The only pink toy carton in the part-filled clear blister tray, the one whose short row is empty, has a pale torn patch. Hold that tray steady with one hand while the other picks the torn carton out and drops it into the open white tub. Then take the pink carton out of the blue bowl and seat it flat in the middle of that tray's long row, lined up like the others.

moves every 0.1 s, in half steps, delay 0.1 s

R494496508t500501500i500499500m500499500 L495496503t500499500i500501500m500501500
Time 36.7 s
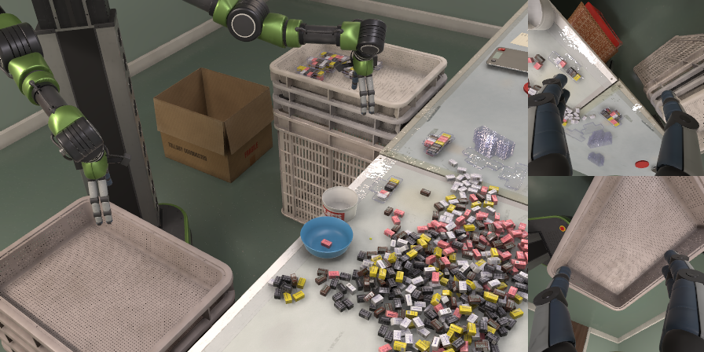C537 R390722527500600500513500401126t500425646i512574647m488574647e342642577 L560723634500600500487500599126t500575645i512426647m488426647e480659641

R499498502498496494500t500509500i500491500m500491500 L504496499498494492500t500491500i500509500m500509500
R507500496496492486500t500512500i500488500m500488500e494516502 L519496493495486483500t500488500i500512500m500512500
R519502485493484473500t500511500i500489500m500489500e487540505 L539492484491472467500t500489500i500511500m500511500
R529502476488476462500t500510499i500490499m500490499 L558486477486456454500t500489500i500511500m500511500
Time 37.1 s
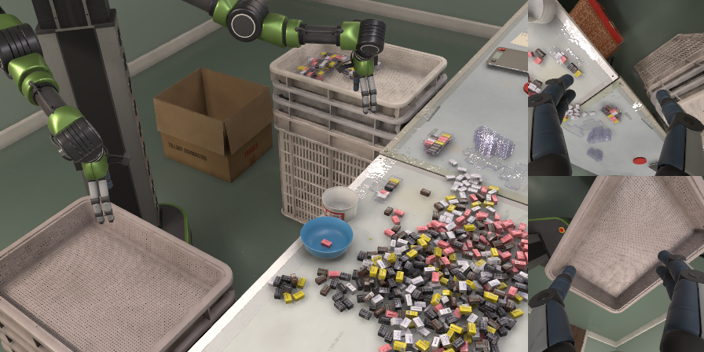C537 R391723526506600499516498401109t500436646i512562647m488562647e341644577 L564723632507600499481503598109t500564646i512438647m488438647e480659641

R535500468484468455500t500511500i500489500m500489500 L572480473481446443500t500489500i500511500m500511500
R537498466481464451500t500511500i500489500m500489500 L575474472478438440500t500495500i500501500m500501500
R537492466481462449500t500512500i500488500m500488500 L573470477476436440500t500492500i500506500m500506500
R535490468479462450500t500511500i500489500m500489500 L570464482475434443500t500497500i500503500m500503500
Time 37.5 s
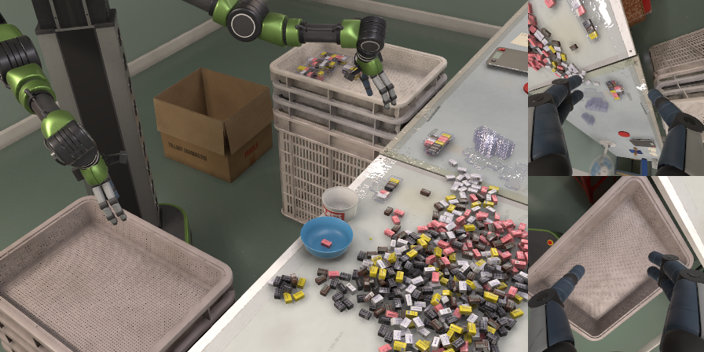C537 R398723520532595494532483407083t500449646i512549647m488549647e338651578 L577720628539592496455523586093t500555646i512444647m488444647e480658640

R534484471477462450500t500511500i500489500m500489500 L565460487473432443500t500496500
R528480474473460453500t500511500i500488500m500488500 L558458491471430445500t500498500
R523476477472460456500t500512500i500488500m500488500 L548456496468430448500t500487499i500509500m500509500
R521474478470460456500t500512500i500488500m500488500 L541456500467428453500t500500499i500502500m500502500
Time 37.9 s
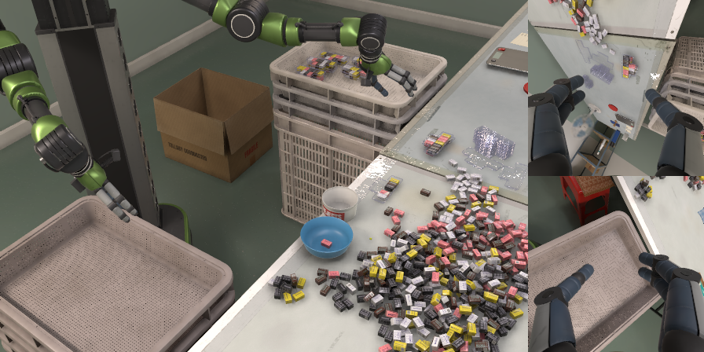C537 R405720514557582492544461419056t500463646i512536647m488536647e334657578 L588713626565576504438551560082t500549646i512450647m488450647e479659640

R516472483471460458500t500512500i500488500m500488500 L534458504464428456500t500494500i500506500m500506500
R512470484469460459500t500513500i500487500m500487500 L529458507462426458500t500506500i500497500m500497500
R509470487465458462500t500513500i500487500m500487500 L521462509461426461500
R506468490464458464500t500505499i500496499m500496499 L513464509461426463500
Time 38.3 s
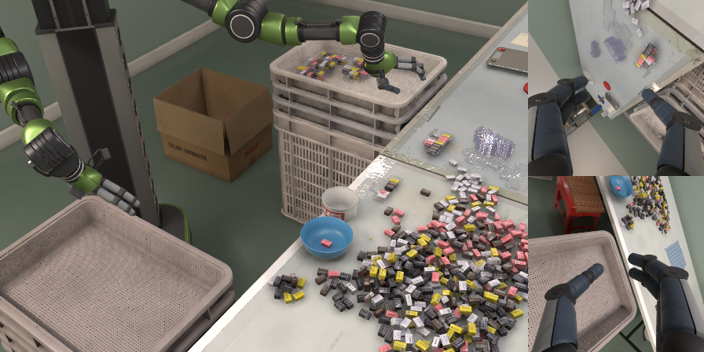C537 R408715511576565495549438438026t500478646i512521647m488521647e331662579 L594707626577561520436574521080t500549646i512451647m488451647e479658639

R500468494462458466500t500514495i500489497m500489497 L507470511458426467500
R495468495460460467500t500505499i500496499m500496499 L499474511457426470500
R491470498461458469500t500511496i500491497m500491497 L492480510456424472500
R488470501459458469500t500495502i500502501m500502501 L485484506454424475500
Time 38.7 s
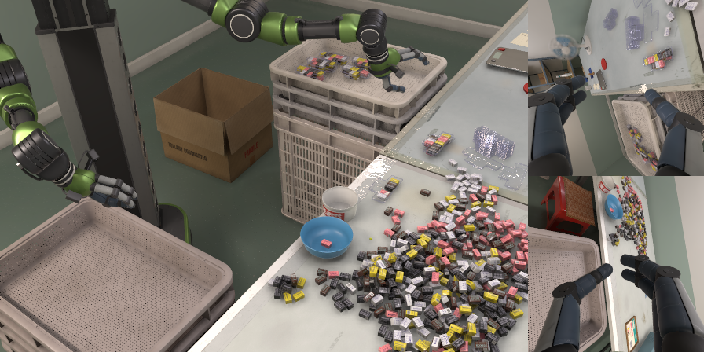C537 R409710510587550502547419465009t500488643i512514645m488514645e327667580 L595703628575554539451584478083t500551645i512450647m488450647e479658638

R484472502458458472500t500495502i500502501m500502501 L480490503453424479500
R481474505456460474500t500494503 L477494498450426482500
R477476508455460477500 L473498492448426484500
R475476508453460479500i500501501m500501501 L470502487449426486500
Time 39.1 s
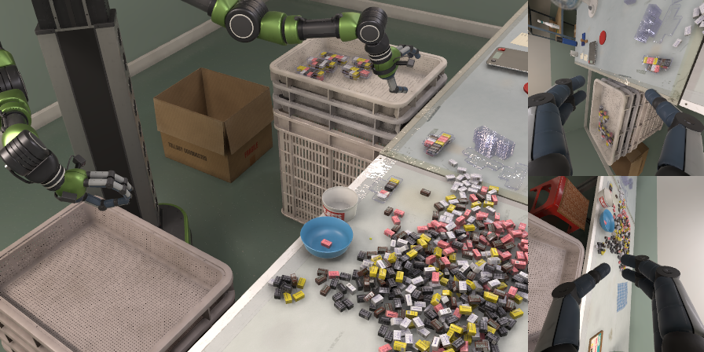C537 R406706511592538512539408496015t500483645i512515646m488515646e323671581 L592702628561558553478577441083t500551645i512450647m488450647e479658638

R470480510451460480500 L468504479448426489500
R467482509450460482500 L464506472446426491500
R466486511448462484500 L462508464443428494500
R463488510449462486500 L460510459444428498500
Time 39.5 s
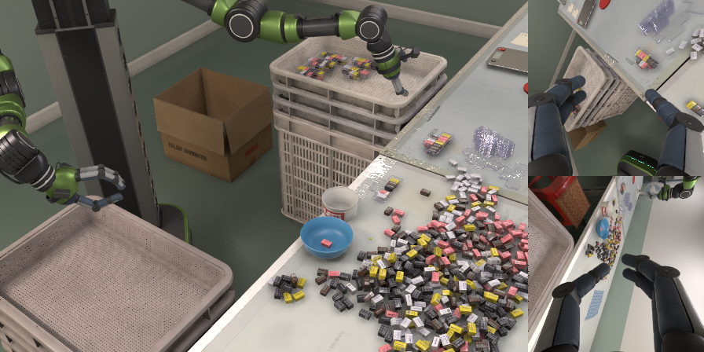C537 R402703512591533523526408529016t500483646i512516647m488516647e319676583 L586703624542572555511556418083t500551645i512450647m488450647e479657637

R461492510448464489500 L463510452442430501500
R459494509448464489500 L463506444441430503500
R459496509446464491500 L464504435439430505500
R456498505445466494500 L465500429438432508500
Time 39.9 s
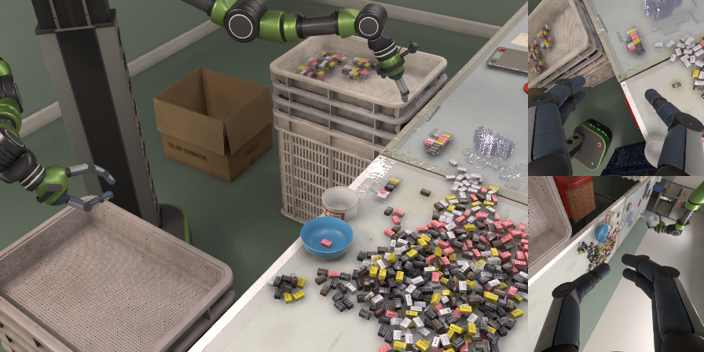C537 R396702513588536531512420558016t500483646i512516647m488516647e316681585 L580706615522588542545529415083t500551645i512450647m488450647e479657636

R453500504443466496500 L468496424437434512500
R453502502444468498500 L468492417438436514500
R457502503448472499500 L474488422441442513500
R463502501457478501500 L480486433452452513500
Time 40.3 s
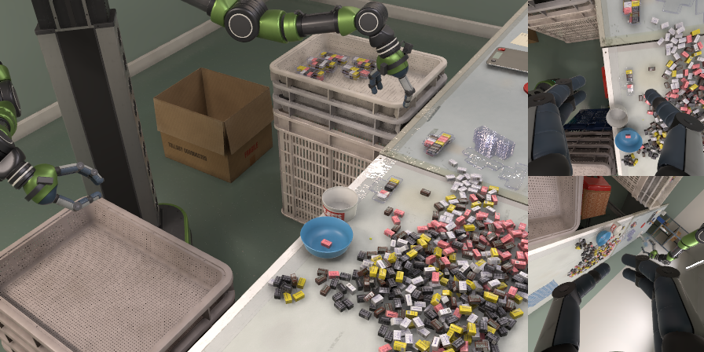C537 R389703513582545534498442581016t500483646i512516647m488516647e312685588 L576706601505599515572507431083t500551645i512450647m488450647e479657635

R473502501469484502500 L486486454465466509500
hold
L494494491
hold
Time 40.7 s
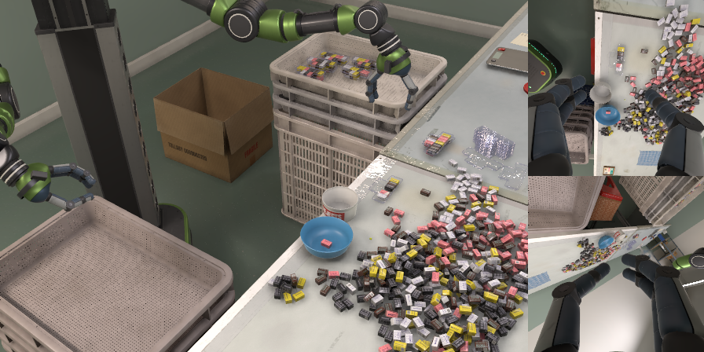C537 R386703513580550534493453588016t500483646i512516647m488516647e311686589 L574704594500600500581500442083t500551645i512450647m488450647e479657635

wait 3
R497498503
R495496503 L493494504
R495496503499500498500
hold
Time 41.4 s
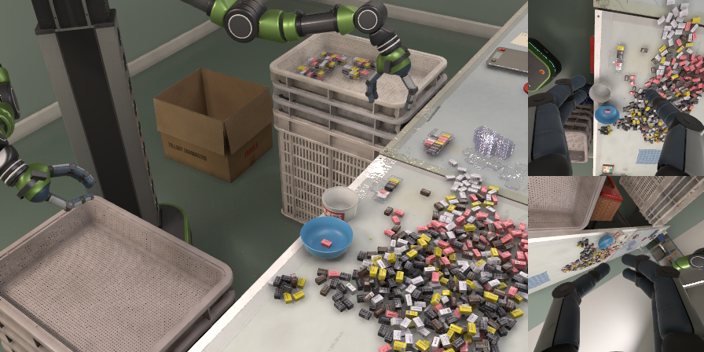C537 R385703513580550534493453588016t500483646i512516647m488516647e311687590 L574704594500600500581500442083t500551645i512450647m488450647e479657635

hold
R497498503 L495498503
hold
hold
hold
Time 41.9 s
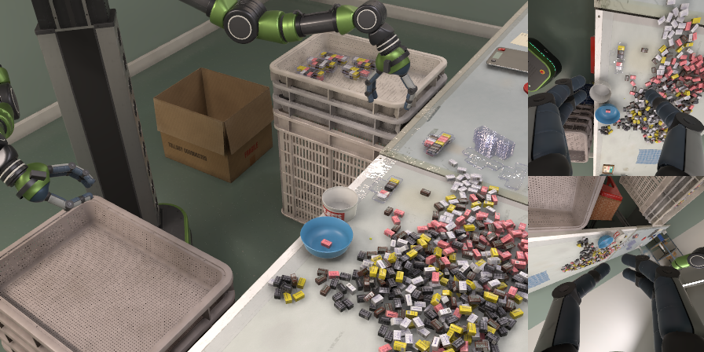C537 R385703513580550534492453588016t500483646i512516647m488516647e310687590 L574704595500600500581500442083t500551645i512450647m488450647e478658635

R499504502 L497502503
R499512502e503512497 L497510503e501508498
R499526502e503524497 L497524503e501522498
R497538503e503538497 L497536503e501536498
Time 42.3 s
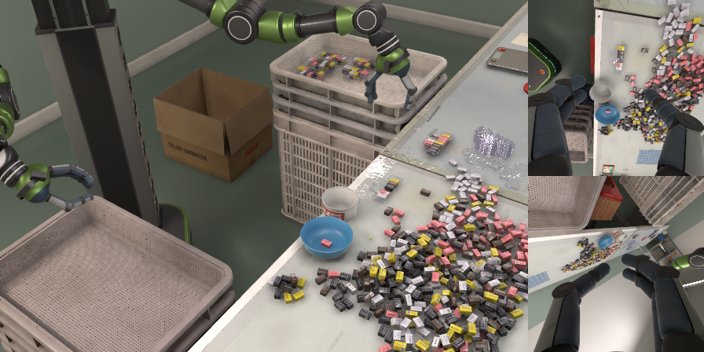C537 R385705514580550534492453588016t500483646i512516647m488516647e310688590 L574706595500600500581500442083t500551645i512450647m488450647e478659635

R499548502e501546498 L496546501e501542498
R497558503e501550498 L496558501e501548498
R497564503e502552499 L497562503e501550498
R497560503e501552498 L497560503e501550498
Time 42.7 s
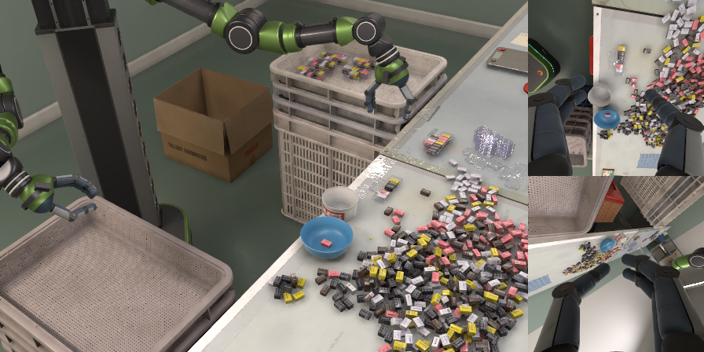C537 R385714514580550534492453588016t500483646i512516647m488516647e310697590 L574715595500600500581500442083t500551645i512450647m488450647e478668635

R499556502e501552498 L497554503e501548498
R498552501e503550497 L497552503e501548498
R499550502e503550497 L497550503e501548498
R498548501e503550495 L497548503e501548498
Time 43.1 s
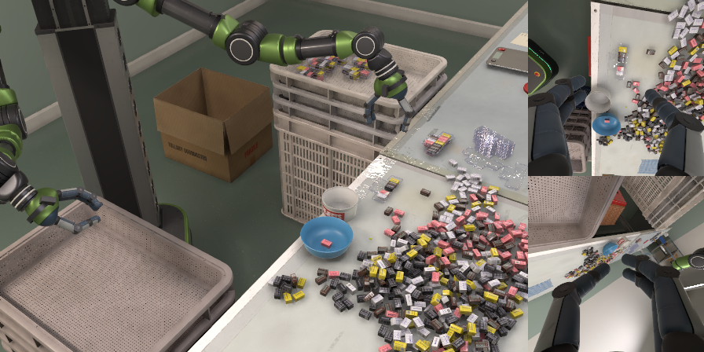C537 R385723514580550534492453588016t500483646i512516647m488516647e310705590 L574724595500600500581500442083t500551645i512450647m488450647e478676636

R497552503e501552498 L496550501e501548498
R497552503e501552498 L496550501e501548498
R497552503e501552498 L496550501e503548497
R498552501e503552497 L497552503e501548498
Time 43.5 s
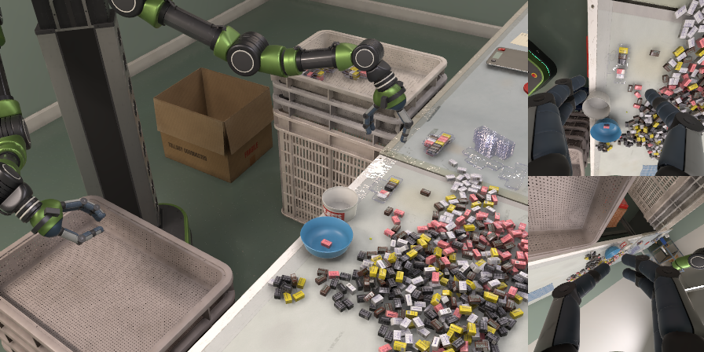C537 R385732514580550534492453588016t500483646i512516647m488516647e310714590 L574733595500600500581500442083t500551645i512450647m488450647e478685635

R498552501e503552495 L499550502e503548497
R499554502e503554497 L499552502e501550498
R499556502e501554498 L499554502e501552498
R499556502e501554498 L496556501e501552498
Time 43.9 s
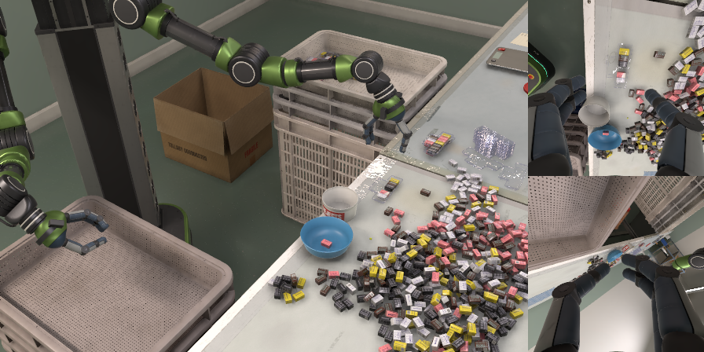C537 R385741514580550534492453588016t500483646i512516647m488516647e310723590 L574741595500600500581500442083t500551645i512450647m488450647e478694635

R499554502e501552498 L496552501e501552498
R497552503e501552498 L496550501e501550498
R497554503e501552498 L497552503e501550498
R496552501e501552498 L497552503e501550498
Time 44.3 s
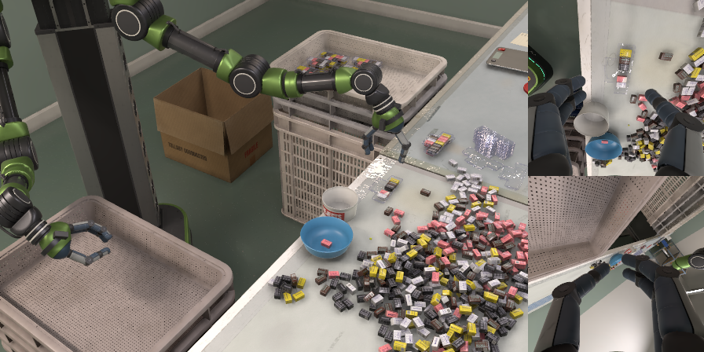C537 R385750514580550534492453588016t500483646i512516647m488516647e310732590 L574750595500600500581500442083t500551645i512450647m488450647e478703635

R498554501e501552498 L497554503e502550499
R498552501e503552495 L497550503e501550498
R499554502e501552498 L496552501e501550498
R499550502e501552498 L496548501e501550498
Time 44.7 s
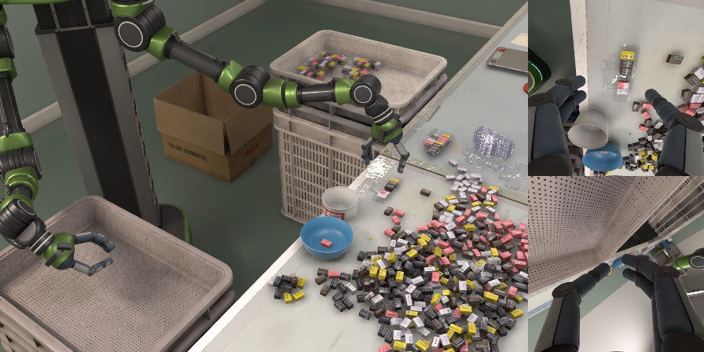C537 R385758513580550534492453588016t500483646i512516647m488516647e310741590 L574759595500600500581500442083t500551645i512450647m488450647e478712636

R499544502e503550497 L496544501e501548498
R499534502e503546495 L499534502e503542497
R499522502e503532495 L499522502e503528497
hold
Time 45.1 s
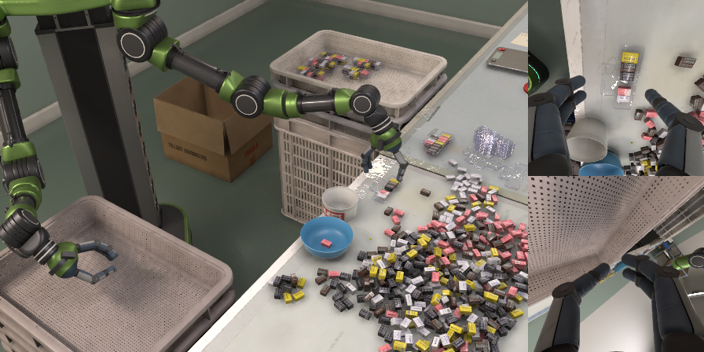C537 R385765514580550534492453588016t500483646i512516647m488516647e310749590 L574766595500600500581500442083t500551645i512450647m488450647e478719635

hold
hold
L499514498t500499500i500502500m500502500
R498500501 L501532496500502500500t500497500i500501500m500501500
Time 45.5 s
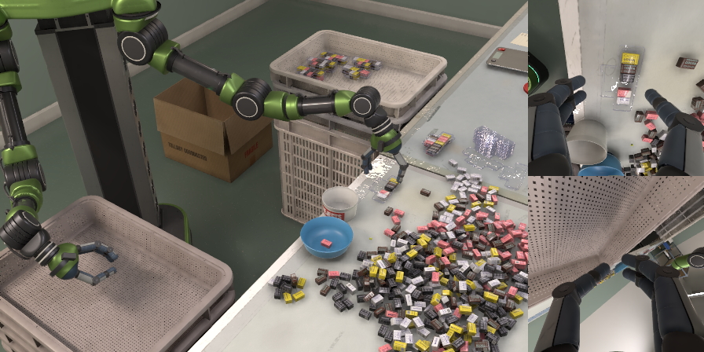C537 R385765514580550534492453588016t500483646i512516647m488516647e310749590 L574767595500600500581500442083t500551645i512450647m488450647e479720635

L501540496t500493500i500504500m500504500
L501538498t500498500i500501500m500501500
L499530498t500501500
L498524501
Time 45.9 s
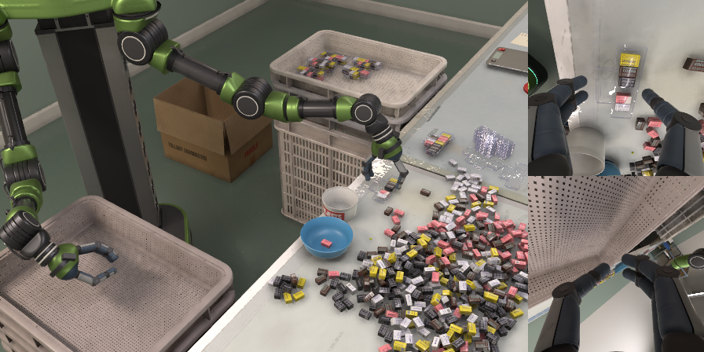C537 R385765514580550534492453588016t500483646i512516647m488516647e310749590 L574773594500600500581500441077t500547645i512452647m488452647e479719635

L498522501
L499520502
hold
L497506503
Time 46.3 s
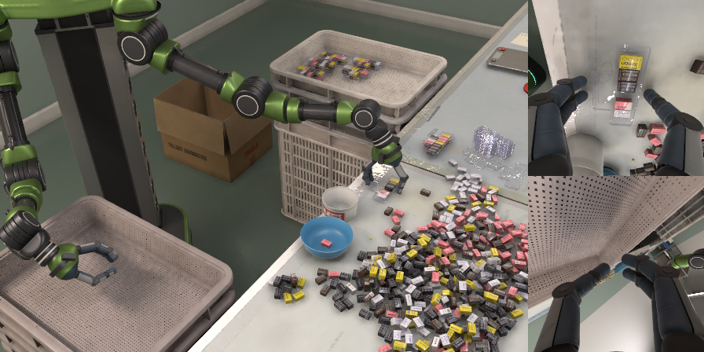C537 R385765514580550534492453588016t500483646i512516647m488516647e310749590 L575777594500600500581500441079t500549645i512452647m488452647e479718635

hold
Lt500496500i500503500m500503500
L496498501t500495500i500504500m500504500
Lt500495500
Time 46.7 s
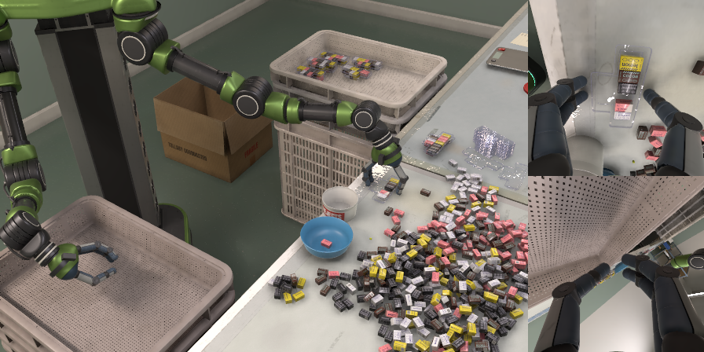C537 R385765514580550534492453588016t500483646i512516647m488516647e310749590 L574777594500600500581500441075t500546645i512454647m488454647e479718635

Lt500495500i500504500m500504500
Lt500495500i500505500m500505500
Lt500495500
Lt500495500i500505500m500505500
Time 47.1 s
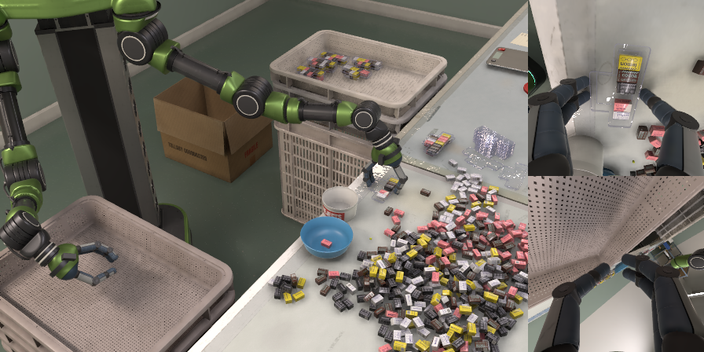C537 R385765514580550534492453588016t500483646i512516647m488516647e310749590 L574777594500600500581500441065t500540646i512458647m488458647e479718635

Lt500499500i500501500m500501500
Lt500496500i500503500m500503500
Lt500493499i500505499m500505499
hold
Lt500493499i500506499m500506499
Li500506500m500506500
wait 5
L497488503
L497478503
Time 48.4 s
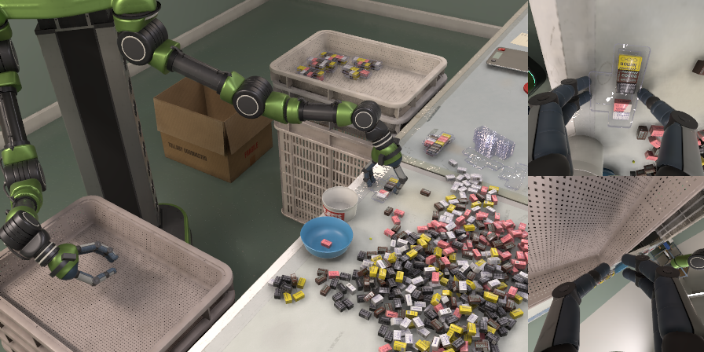C537 R385765514580550534492453588016t500483646i512516647m488516647e310749590 L574777594500600500581500441064t500539645i512458647m488458647e479718635

L497468503
L497464503
L496464501
L496466501
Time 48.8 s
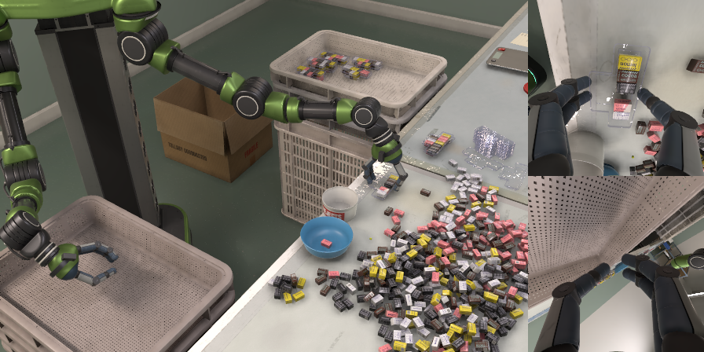C537 R385765514580550534492453588016t500483646i512516647m488516647e310749590 L574773594500600500581500441064t500539645i512458647m488458647e479719635

hold
hold
hold
hold
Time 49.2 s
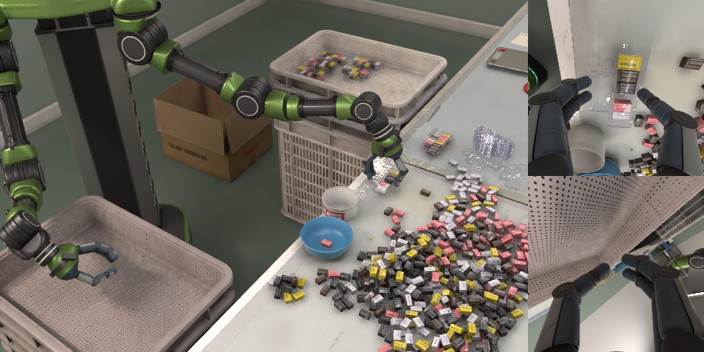C537 R385766514580550534492453588016t500483646i512516647m488516647e310749590 L574770594500600500581500441064t500539645i512458647m488458647e479718635

L499496502
hold
hold
hold
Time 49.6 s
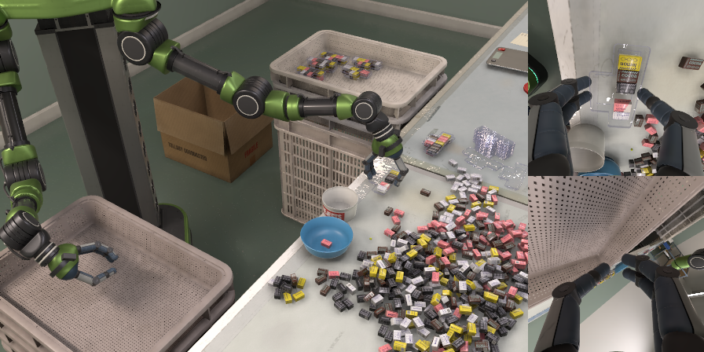C537 R385766514580550534492453588016t500483646i512516647m488516647e310749590 L575770594500600500581500441064t500539645i512458647m488458647e479718635

hold
hold
hold
L498496501
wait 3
L493476498
